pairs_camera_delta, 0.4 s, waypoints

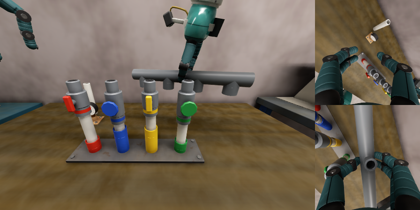R 75 -89 310, -13 74 66, 37 -58 72, 27, tips 0 -23 145, 12 22 146, -12 21 146. L -311 -124 226, 0 64 77, 64 -59 49, 45, tips 0 32 146, 12 -30 147, -12 -30 146. Base. Head 0 25. Camera 263, 0 -91 -42

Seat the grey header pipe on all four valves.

R: position x=-100 y=-30 z=-81 rotation rx=+0.1 ry=-19.4 rz=-9.4 grip=-15 thumb thumb_x=+0 thumb_y=+26 thumb_z=-12 index index_x=+0 index_y=-22 index_z=-8 middle middle_x=+0 middle_y=-20 middle_z=-8 | L: position x=+0 y=+0 z=+0 grip=+1 thumb thumb_x=+0 thumb_y=+0 thumb_z=+0 index index_x=+0 index_y=+0 index_z=+0 middle middle_x=+0 middle_y=+0 middle_z=+0 | base forward=+0 left=+0 turn_left=+0.0
